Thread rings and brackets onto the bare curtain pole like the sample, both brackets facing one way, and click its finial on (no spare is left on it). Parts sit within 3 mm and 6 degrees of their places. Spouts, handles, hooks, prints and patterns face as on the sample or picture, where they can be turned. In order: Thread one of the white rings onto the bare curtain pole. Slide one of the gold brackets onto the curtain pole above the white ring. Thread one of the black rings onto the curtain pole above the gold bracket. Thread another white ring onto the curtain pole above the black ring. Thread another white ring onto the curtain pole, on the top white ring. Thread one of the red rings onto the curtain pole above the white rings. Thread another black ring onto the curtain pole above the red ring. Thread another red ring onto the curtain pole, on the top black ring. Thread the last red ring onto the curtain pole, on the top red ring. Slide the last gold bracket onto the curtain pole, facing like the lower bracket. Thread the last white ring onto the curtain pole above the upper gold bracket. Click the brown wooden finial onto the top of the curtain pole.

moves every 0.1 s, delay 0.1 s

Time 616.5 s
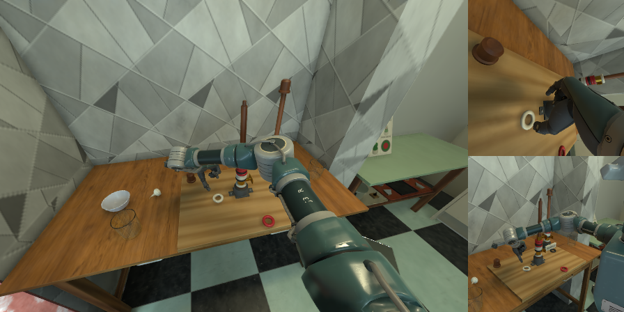C536 R478623373527596489539500592045t515506624i515587626m506544574r490540566l479539559e532558327 E475535

R513484486508503517500
R515491483508503517500
R515500481508503517500
R514509481507503517500
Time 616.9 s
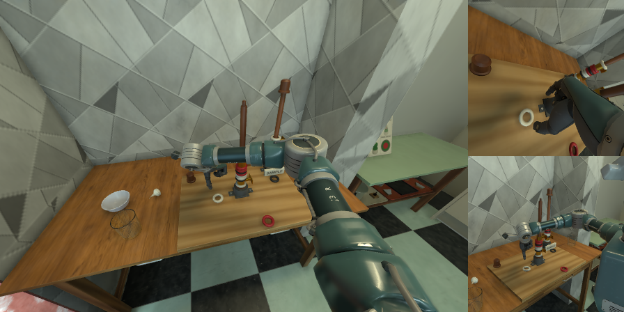C535 R483620367502600500543499590045t515506624i515587626m506544574r490540566l479539559e551559326 E475535

R511519485507503516500
R507525489508503516500
R502530494508503516500
R499531498508502516500
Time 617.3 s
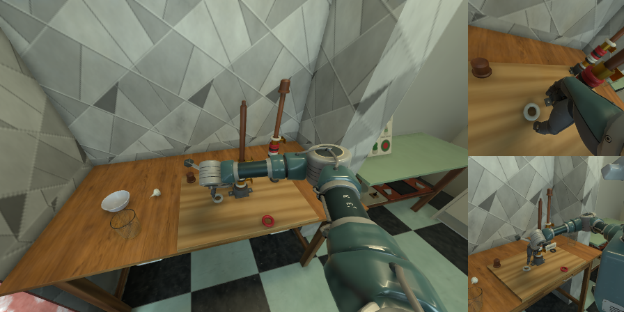C535 R485629363479597512547500588045t515506624i515587626m506544574r490540566l479539559e563566323 E475535

R498526500507502514500
R497519501506502512500
R498510501505501508500
R499505500503501505500
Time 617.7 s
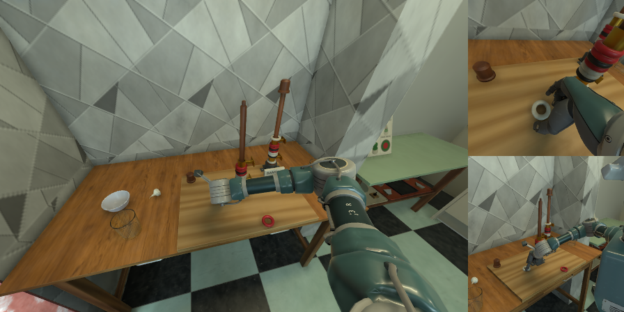C535 R484638365463591521549500587045t515506624i515587626m506544574r490540566l479539559e567573320 E475535

R500501499502500503500
R499500499
hold
hold
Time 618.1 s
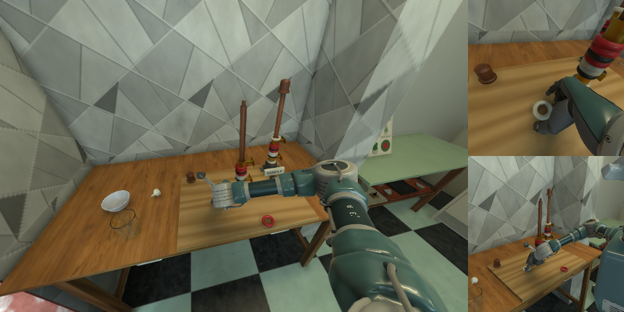C535 R483638365461589522549500587045t515506624i515587626m506544574r490540566l479539559e568573320 E475535

hold
R500505499t500504500i500497500
R500511499
R500512499t500504500i500496500
R500509498t500504500i500496500
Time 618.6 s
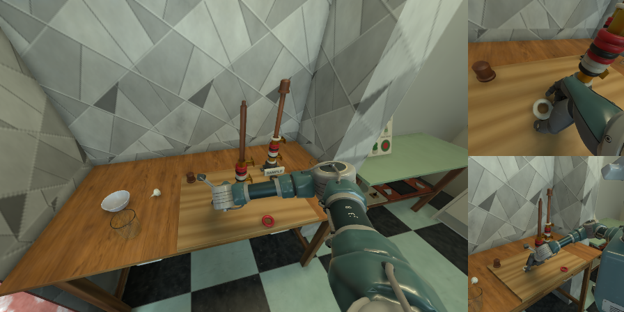C535 R484642365461589522549500587040t515509624i515584626m506544574r490540566l479539559e567575320 E475535

Rt500501500i500499500
Rt500506500i501494500m500500499r500500499l500500499
R499503499t500510499i501490499m500500497r500500497l500500497
Rt500512499i501488499l501500497
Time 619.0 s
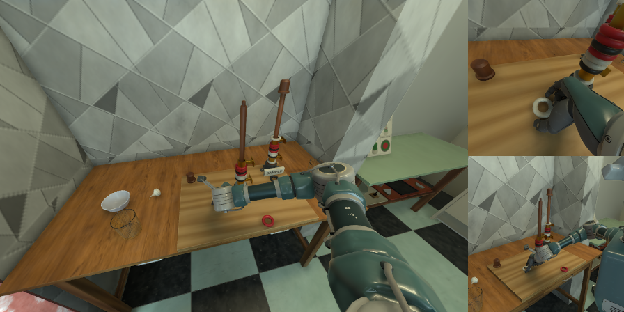C535 R483643365460589522549500587036t516511624i516580626m506544573r490540565l479539558e567576320 E475535

R500503500500501500500t500513499i500489499m500500497r500500497
Rm500500497r500500497l501501498
R500502500t499509500i500496500m500500497l500500498
Rm500500497r500500497l500500498
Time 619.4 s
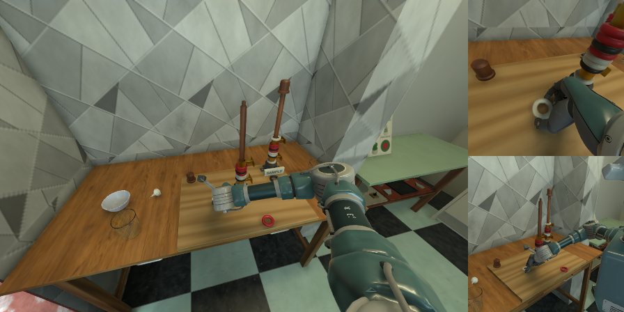C535 R483643365460589522549500587031t516513624i516574625m506544570r490540561l479540556e567576320 E475535

R500501499t500511499i500495499m500500497r500501497l500500498
R500500499m500500497l500501498
Rt500512499i501493499m500500497r500501498l500501498
Rm500500497r500501498l500501498
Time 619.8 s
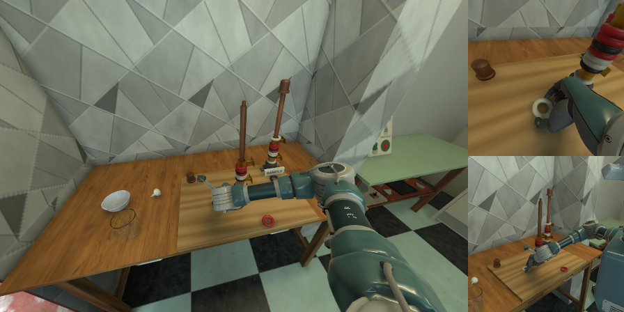C535 R483642365460589522550501587030t516514625i515575625m506544565r490541558l479540553e567576320 E475535

Ri501492499m500501498
hold
R500499500m500501499r499501499l500501499
R500496500
R501486500
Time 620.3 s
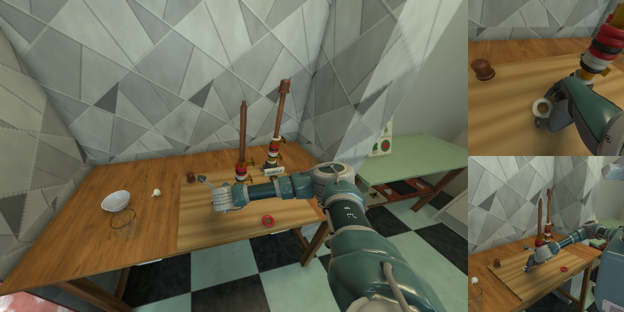C535 R484642365461589522550500587030t516515625i516576625m506545563r490542556l478541551e567575320 E475535

R501473498
R501459497500502500500
R501450496500503500500e506477501
R501444494e504473501
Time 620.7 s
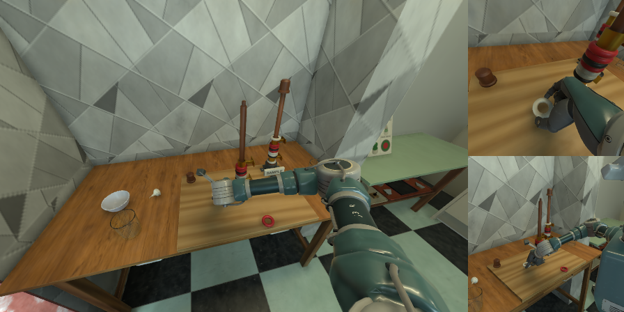C535 R484630364461589523551501586030t516516625i516576625m506545563r489543556l478542551e570569320 E475535

R500444492500501499500
R499444491
R499444490
R498444490
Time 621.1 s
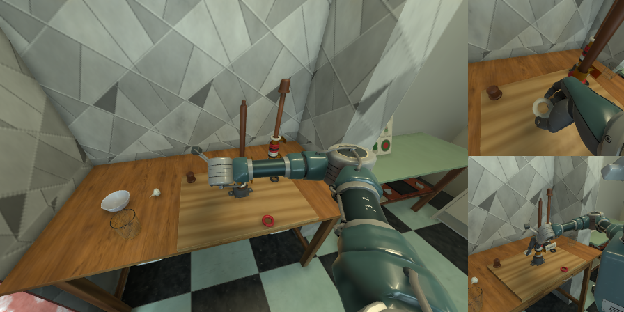C535 R484609362461589524553500585030t516516625i516576625m506545563r489543556l478542551e571560320 E475535

R498444489500499500500
R498445489500498500500
R499445490501497500500
R500444492501496500500
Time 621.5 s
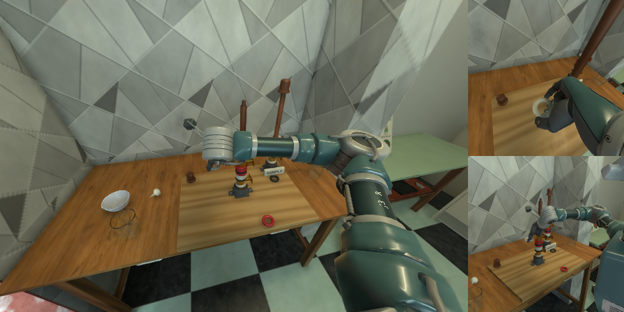C535 R484585358461589523552500586030t516516625i516576625m506545563r489543556l478542551e571551320 E475535

R502444493500496500500
R504444496500496499500
R507444499500496499500e502477494
R510445503500496500500e506478492
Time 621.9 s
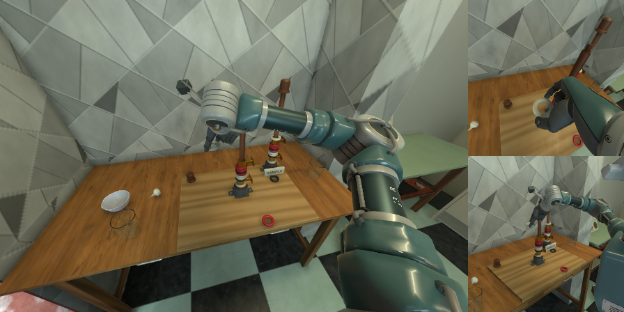C535 R485559355460589521546500589030t516516625i516576625m506545563r489543556l478542551e571540318 E475535

R515447506500496500500
R521451512500497500500
R525455518500498500500
R530463524
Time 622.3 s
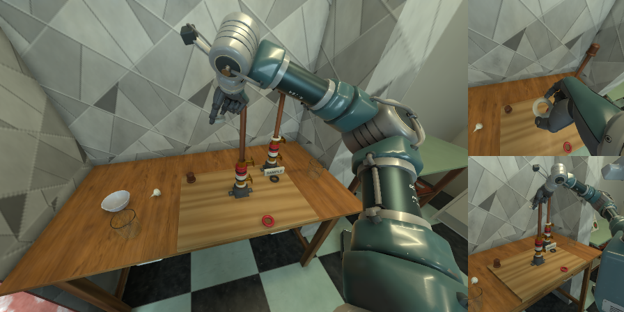C535 R493538360459589518541500591030t516516625i516576625m506545563r489543556l478542551e574533314 E475535

R533471527501499500500
R533484527501500500500
R529495524
R518504516
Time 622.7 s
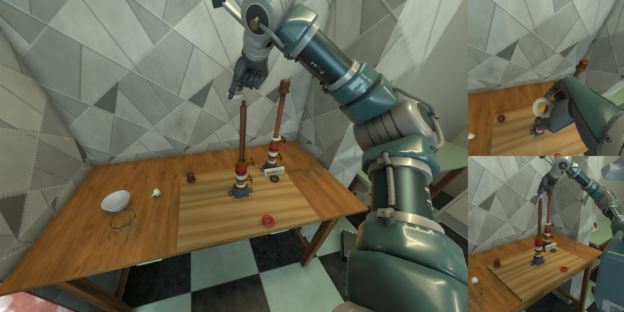C535 R506528371458589518540500592030t516516625i516576625m506545563r489543556l478542551e578533312 E475535

R509508508
R502507502
R500503499
hold
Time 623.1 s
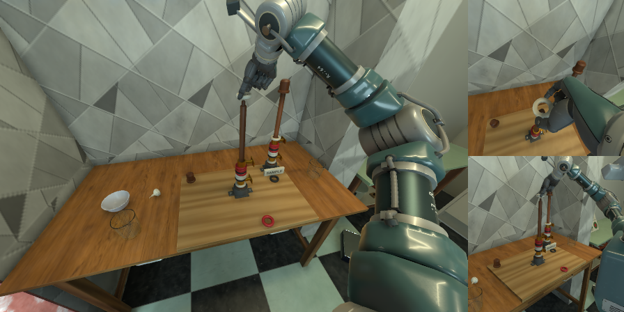C535 R510530375458589518540500592030t516516625i516576625m506545563r489543556l478542551e580535312 E475535

hold
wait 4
R499499497
hold
R499499498
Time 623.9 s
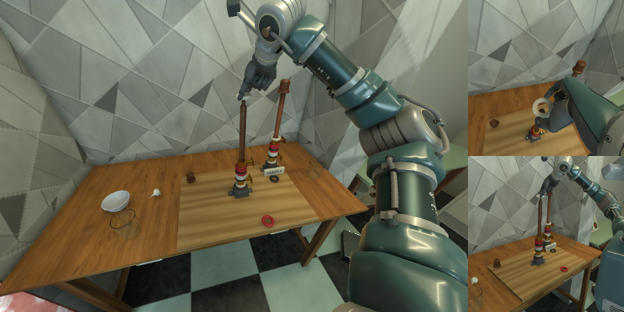C535 R510531375458589518540500592030t516516625i516576625m506545563r489543556l478542551e580535312 E475535

hold
R499501498
R499508497
R499516497
R499521498
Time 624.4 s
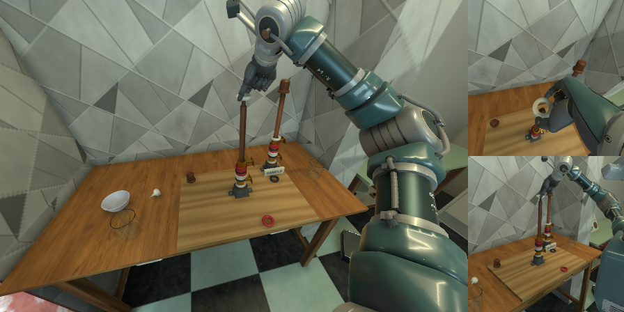C535 R510533374458589518540500592030t516516625i516576625m506545563r489543556l478542551e582537311 E475535

R499524498
R499533498
R499541498
R500548499
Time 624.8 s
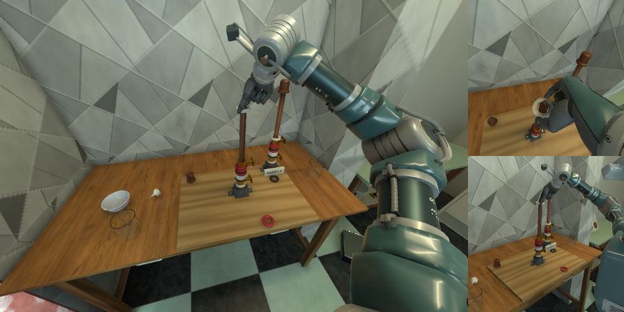C535 R510543374459589519540500591030t516516625i516576625m506545563r489543556l478542551e584541311 E475535

R500550499
R500551498e515516491
R499551498
R499550498
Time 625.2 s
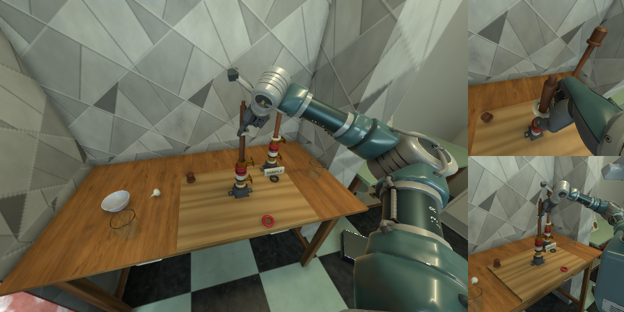C535 R510567375459589519541500591030t516516625i516576625m506545563r489543556l478542551e591550307 E475535

R499549499
R500543499
R500534498
R500523498
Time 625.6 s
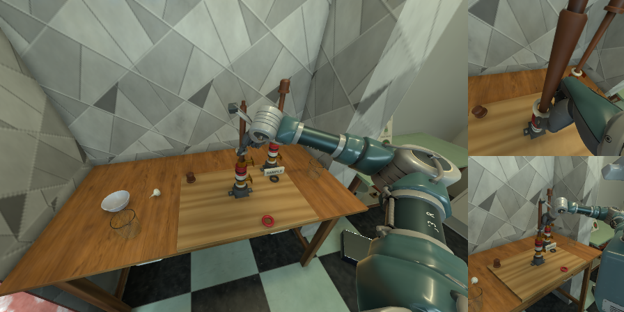C535 R510587375459589518541500591030t516516625i516576625m506545563r489543556l478542551e593556306 E475535

R499514498
R499507499
R499503499
hold
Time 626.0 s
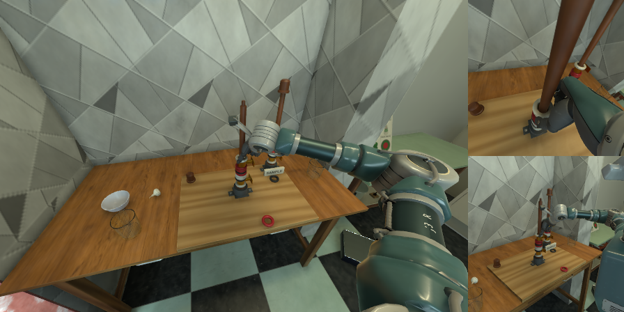C535 R510592375459589519541500591030t516516625i516576625m506545563r489543556l478542551e593557306 E475535

hold
R500500499t500507499i500494499
R500501499t500502500i500498500
R500501499t500499500i500501500
R500501499t500499500
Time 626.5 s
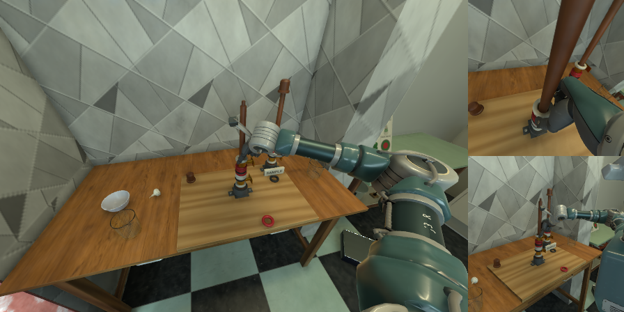C535 R510593375459589519541500591030t516515625i515576625m506545563r489543556l478542551e594558306 E475535

Rt500498500i500502500
R500499498t500497500i500502500
R505495496t500494500i500506500m500499502r500499501l500499501
R511489491i500506500m500499505r500499504
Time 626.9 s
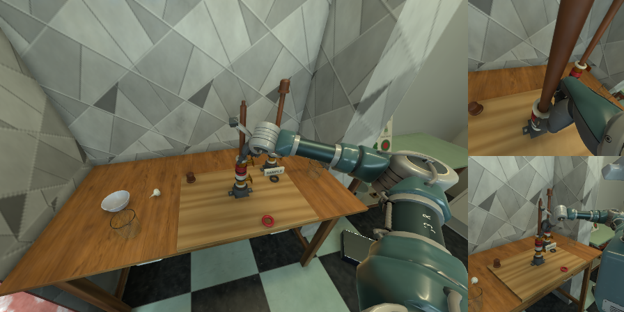C535 R510593375459589519541500591034t516513625i515578625m506545563r489543556l478542551e594558305 E475535

R515482480500503501500m500498507l501498505
R513478469500506501500m500499507r500499507l501499503
R496484461500507500500t499500500m500500506l501499506
R475494460501506500500r500499505e487495512
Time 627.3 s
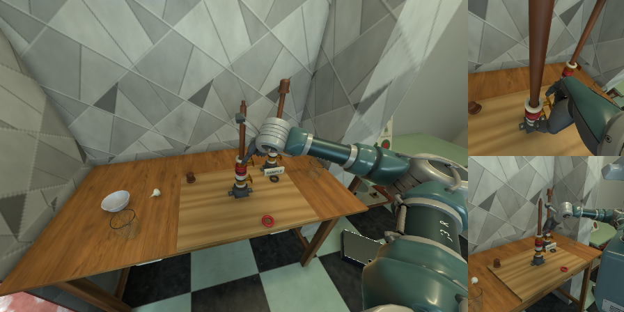C535 R516586366459589521546500589041t516508625i515584625m506543570r490541562l478540555e598556301 E475535

R458506470m500500503r500500502l501499504e475495524
R451513482500501501500r500500502l500500502
R450520496500499501500m500500501
R452523506500497501500
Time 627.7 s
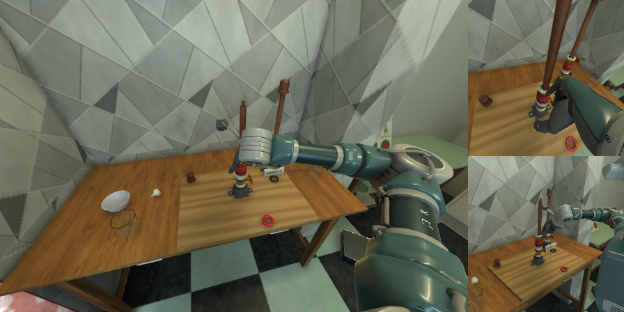C535 R501588356459588523549500587040t515508625i515584625m506543574r490540565l479539559e589555310 E475535

R454524515500495501500
R457524521500494501500
R460525525500494501500
R463526528501495501500
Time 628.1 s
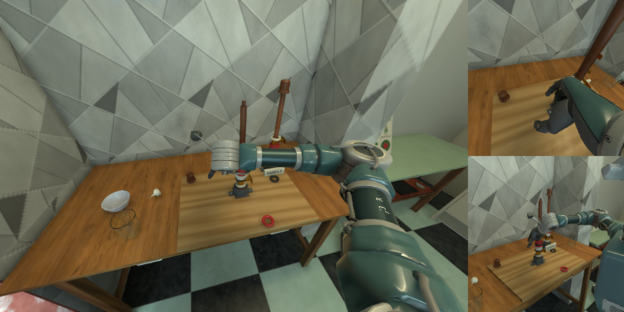C535 R482598362457588521544500590041t515508625i515584625m506543574r490541566l478539559e573559319 E475535

R464526531501496501500
R465525533501496501500e466511510
R466526533501496500500e464509509
R467526533501497500500
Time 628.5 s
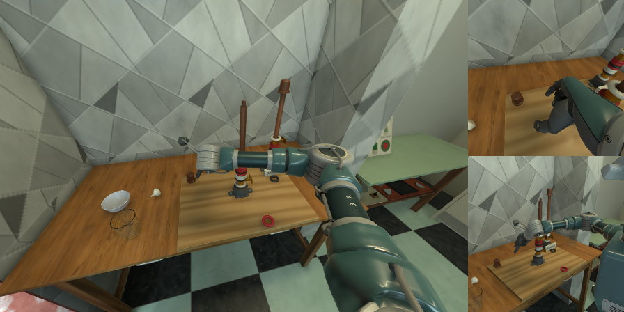C535 R465611377455588518538500593041t515508625i515584625m506543574r490541566l478539559e555565325 E475535

R467527532
R468527531501500501500
R472525526501501501500
R478522520501502501500
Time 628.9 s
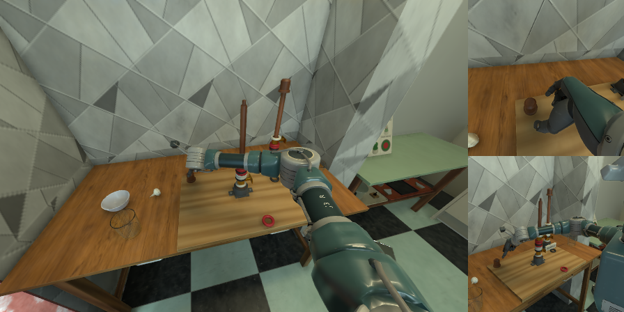C536 R451622390454587517536500593041t515508625i515584625m506543574r490541566l478539560e539570326 E475535

R486517513501502501500
R493512506
R497506502501501501500
R499503500
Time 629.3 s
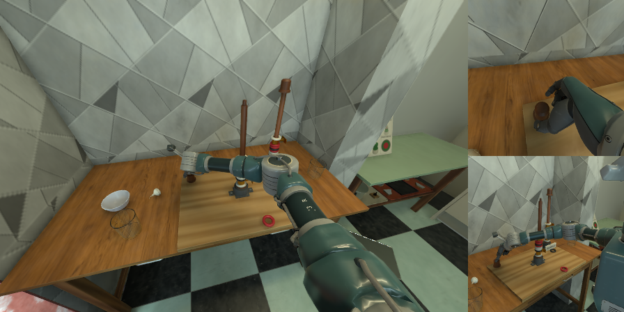C536 R446629395454587518538500593041t515508625i515584625m506543574r490541566l478539560e532573325 E475535

R500501499500501500500
hold
hold
hold
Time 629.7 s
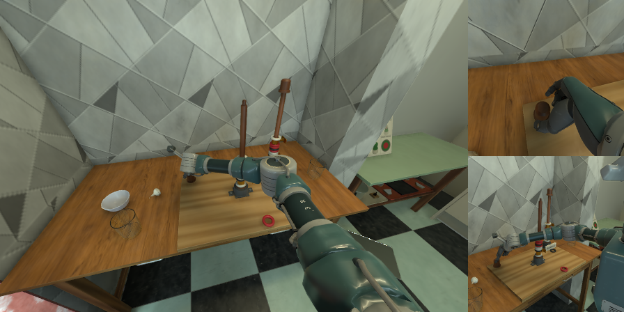C536 R446630395454587519539500592041t515508625i515584625m506543574r490541566l478539560e532574325 E475535

hold
hold
R500498499
hold
R500499499
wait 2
R499506499t500503500i499495500
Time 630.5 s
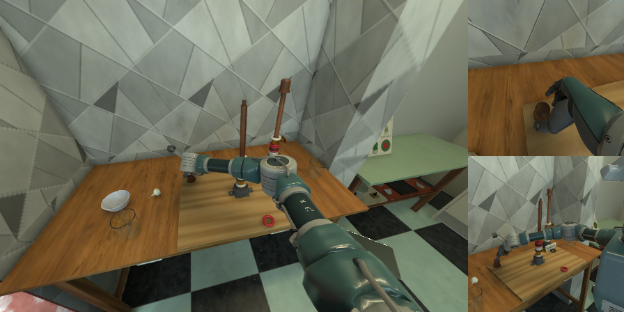C536 R446629396454587519539500592041t515508625i515584625m506543574r490541566l478539560e532574325 E475535

R499512499
R500515499i500495500
R500513499t500503500i500495500
R500510499t500503500i500495500
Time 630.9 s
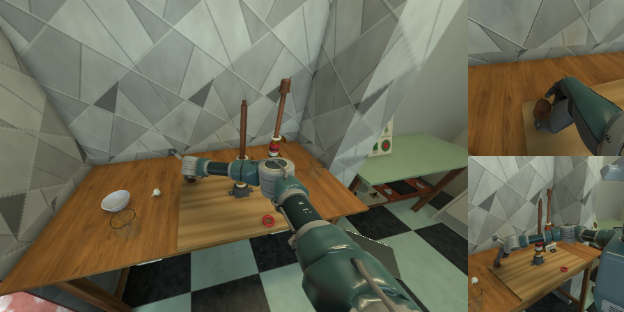C536 R446635396454587519539500592035t515511625i515579625m506543574r490541566l478539560e531576325 E475535

R499506499t500503500i500495500
R499502499t500503500i500495500
Rt500504500i500495500
Rt500505500i500495500
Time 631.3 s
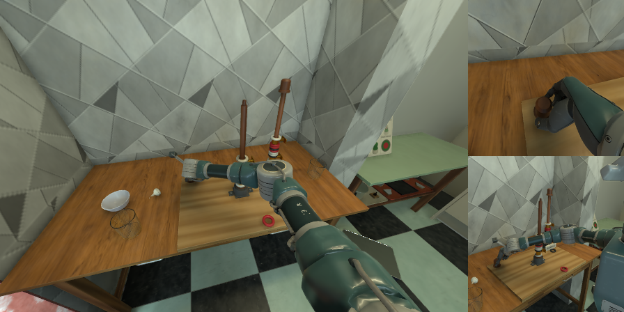C536 R446637396454587519539500592029t515515625i515573625m506543574r490541566l478539560e530577324 E475535

Rt500505500i500495500
Rt500505500i500495500
Rt500501500i500499500
Rt501507499i501493499m500500499r500500499
Rt501513498i502488497m500500497r500500497l501500497
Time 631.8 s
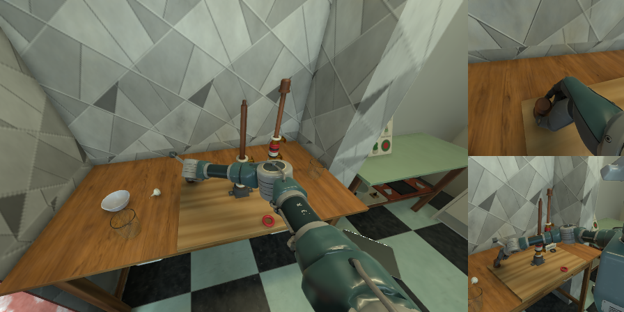C536 R446637396454587519539500592023t515519625i515570626m506543574r490541566l478539559e530577325 E475535

Rt501517496i502483495
R500497498m500500497r500500497
R502487497500499500500t501518496i502483495m500500497r500500497l501501498
R506475495m500500497l501501498
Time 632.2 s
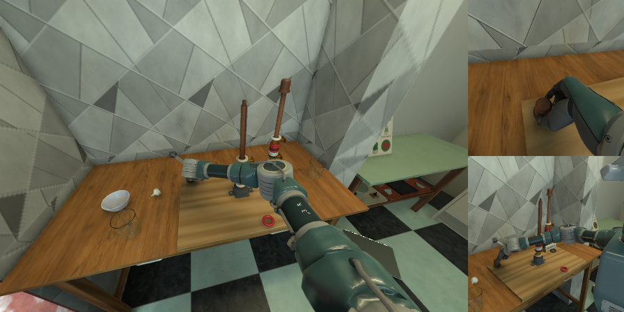C536 R446635395454587519538500592021t515520624i515568625m507543570r490540563l479539556e531576325 E475535

R514463490501499500500m500500497r500500497l501501498
R522457483m500500497r500500497l500500498
R527454478
R529456474t502517497m500500497r500501497l500500498
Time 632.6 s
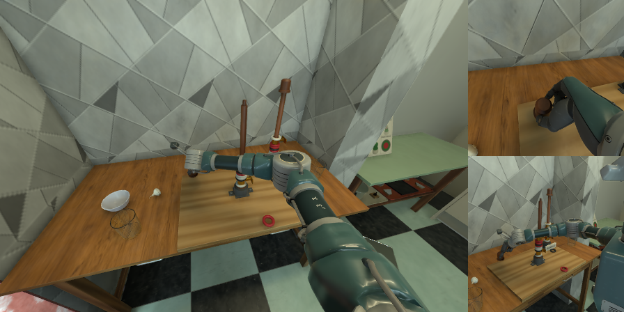C536 R453621391453586519538500593021t514520624i515568625m507544567r490540560l479540554e540570326 E475535

R529459472
R529460471499501500500
R530460471m500501498r500501498l500501499
R530459471
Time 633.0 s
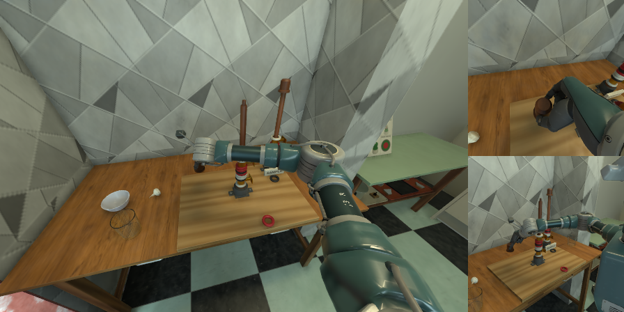C536 R467602378453586519538500592021t514520624i515568625m507544564r490541557l479541552e560560324 E475535

R530459471500500499500
R530459472
R531459473
R531458475
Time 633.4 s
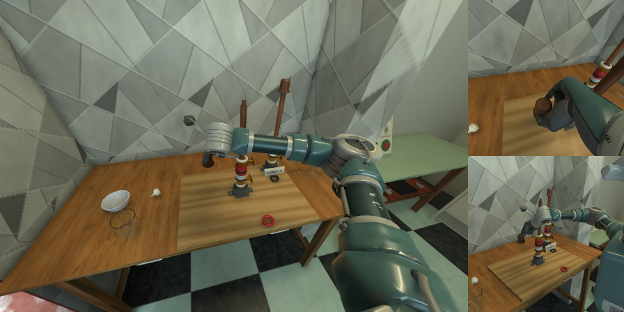C535 R480585367454586520539500592022t514520624i515568625m507545563r490542556l478541552e573554319 E475535

R532457478
R533457480
R533456484e527485481
R533455487
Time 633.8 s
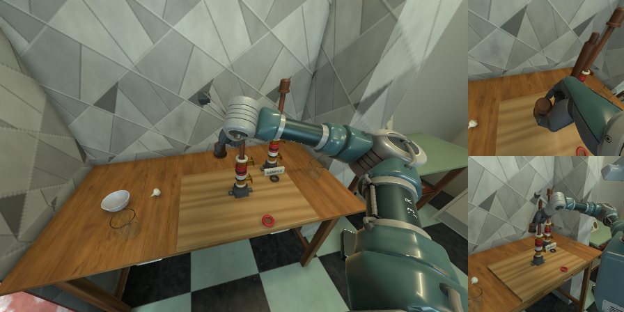C535 R494567359454587519538500592022t514520624i515568625m507545563r490542556l478541552e584548312 E475535

R534455491
R535455495
R535455501
R534455505
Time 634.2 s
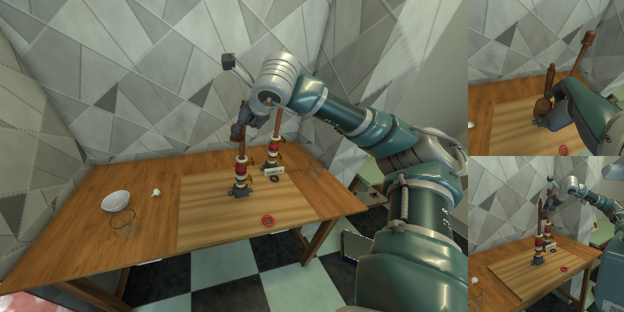C535 R507551357453586519538500592022t514520624i515568625m507545563r490542556l478541552e591545307 E475535

R533456511
R530457515
R521462519500501499500
R511468520500502499500
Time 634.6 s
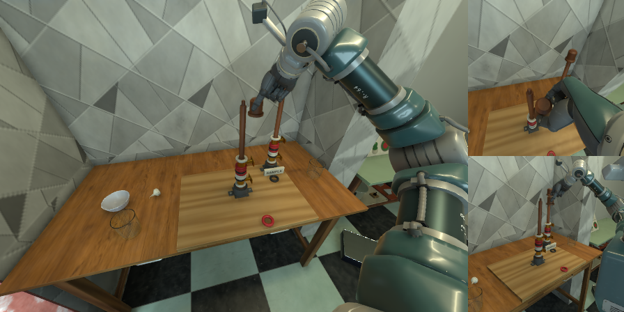C535 R521531364454587519538501592022t514520624i515568625m507545563r490542556l478541552e592541304 E475535

R500478516501502500500
R494487509501502500500
R494494504
R497497501
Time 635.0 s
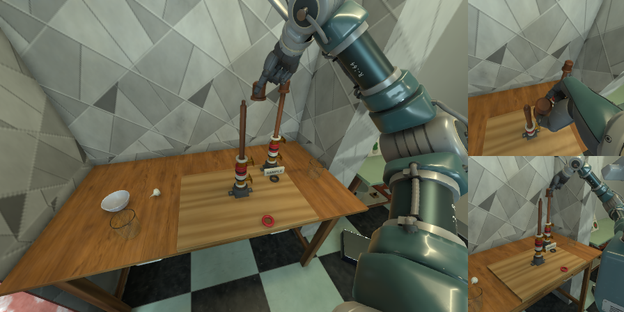C535 R520524369454587520540500592022t514520624i515568625m507545563r490542556l478541552e587537307 E475535

hold
R499499498
hold
hold
hold
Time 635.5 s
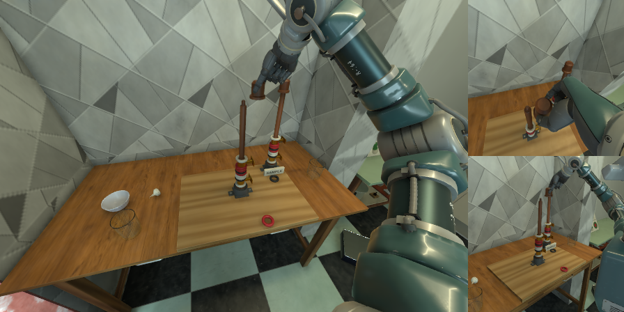C535 R520524369454587520540500592022t514520624i515568625m507545563r490542556l478541552e587537307 E475535

hold
R499500498
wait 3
R492499502
R484499505
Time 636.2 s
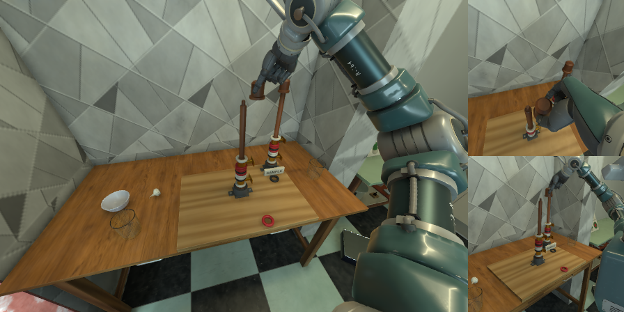C535 R520524370454587520540500591022t514520624i515568625m507545563r490542556l478541552e586537308 E475535

R478500508e488494507
R479500508
R484502506
R490505503
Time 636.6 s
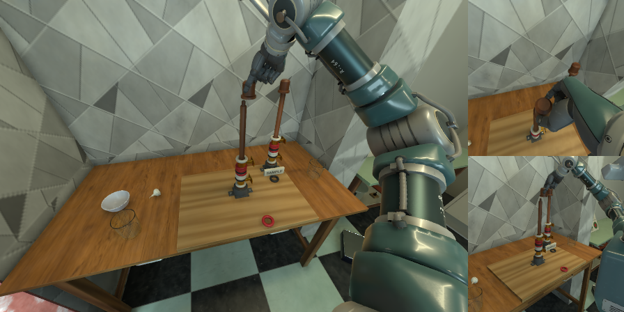C535 R512525373455587520540500592022t514520624i515568625m507545563r490542556l478541552e581535311 E475535

R495507501
R498508499
R500509498
R499509498t503518496r500501499l500501499
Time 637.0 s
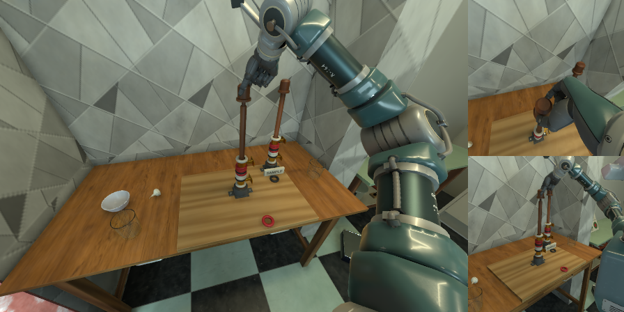C535 R510528374454587520540500591022t514520624i515568625m507545563r490542556l478541552e581536311 E475535

R499508498
R499506498
R500503498
hold
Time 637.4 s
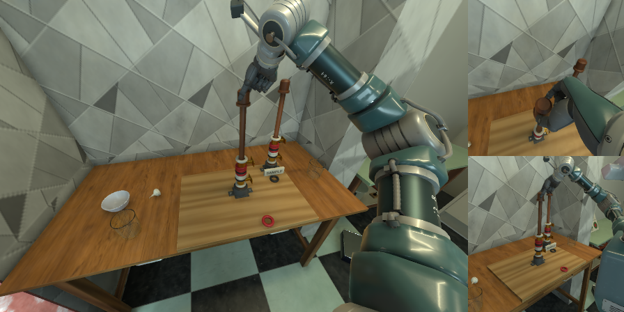C535 R510531374454587520540500591021t516520624i515568625m507545563r490543556l478542551e582538311 E475535

R499500498
hold
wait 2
Rt501526493i504475492r500500501l501499501
R499501498t502534489i505468487
